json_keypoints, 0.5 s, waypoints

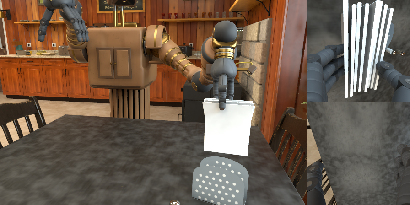R 666 20 431, 0 0 -100, 0 100 0, 126, tips 0 -75 145, 23 74 147, 0 74 147, -23 74 147. L 653 532 223, 36 1 -93, 93 -10 35, 45, tips 0 36 144, 23 -27 146, 0 -27 146, -23 -27 146. Camera 1413 472 418, -95 -19 -24, -20 98 0
{"right": {"points": [665.6, 20.0, 551.2, 665.5, -53.1, 431.2, 665.6, 93.0, 431.1], "thumb": [0.0, -75.3, 145.1], "index": [23.0, 73.6, 146.7], "middle": [0.0, 73.6, 146.7], "ring": [-23.0, 73.6, 146.7]}, "left": {"points": [609.8, 530.9, 334.8, 682.8, 528.4, 234.2, 622.5, 535.1, 211.2], "thumb": [0.0, 35.8, 144.5], "index": [23.0, -26.9, 146.5], "middle": [0.0, -26.7, 146.4], "ring": [-23.0, -26.6, 146.4]}}

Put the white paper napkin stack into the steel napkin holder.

{"right": {"points": [665.9, 19.8, 551.0, 665.8, -53.3, 431.0, 665.9, 92.8, 431.0]}, "left": {"points": [693.7, 524.0, 377.1, 761.8, 509.2, 276.3, 717.5, 522.5, 256.9], "thumb": [0.0, 31.2, 144.0], "index": [23.0, -23.4, 145.7], "middle": [0.0, -23.4, 145.7], "ring": [-23.0, -23.3, 145.7]}}
